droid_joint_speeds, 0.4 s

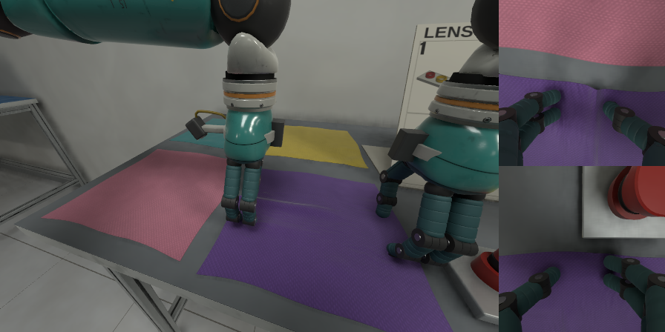R joints 78 49 -68 116 74 -89 -105, 399 -104 17, -1 0 -100, -99 -12 1, 49, tips 0 -33 146, 12 33 147, -12 32 147. L joints 81 50 -73 119 -105 86 92, 380 99 17, -1 0 -100, 99 10 -2, 47, tips 0 33 145, 12 -32 146, -12 -32 147. Torso joints 446. Base. Head 20 32. Camera 189 31 209, 80 29 -53, 34 -94 0

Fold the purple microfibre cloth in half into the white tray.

[-0.01, -0.01, -0.01, -0.02, -0.01, 0.01, -0.01, 0.62, 0.000, 0.000, -0.003, 0.000, -0.002, 0.000, 0.000, 0.000, 0.000, -0.01, -0.01, -0.01, -0.02, -0.02, -0.01, -0.01, 0.62, 0.000, 0.000, 0.000, 0.000, 0.000, 0.000, 0.000, 0.000, 0.000, -0.001, 0.000, 0.000, 0.000, 0.00, 0.00]
